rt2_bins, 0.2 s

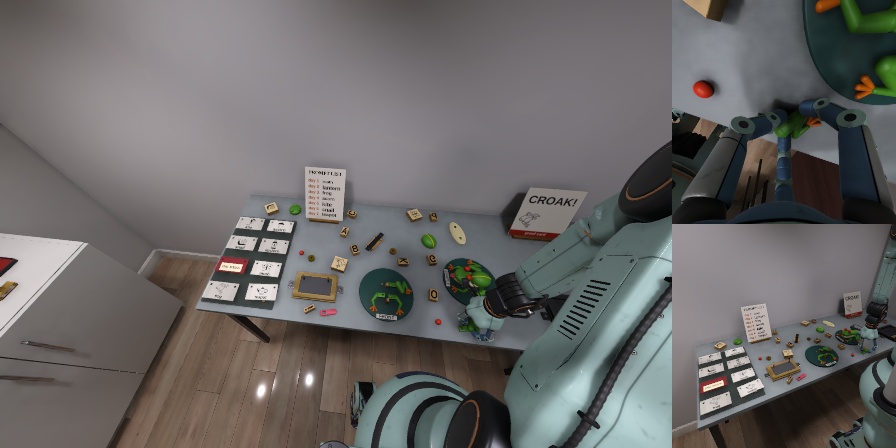R 270 -176 16, -1 -1 -100, -6 -100 1, 26, tips 0 -4 146, 25 14 146, -27 16 146. Base. Camera 42 218 766, 61 7 -79, 11 -99 0

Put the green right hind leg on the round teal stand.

0 128 128 128 128 128 128 234 128 128 128 128 128 128 129 127 127 128 128 128
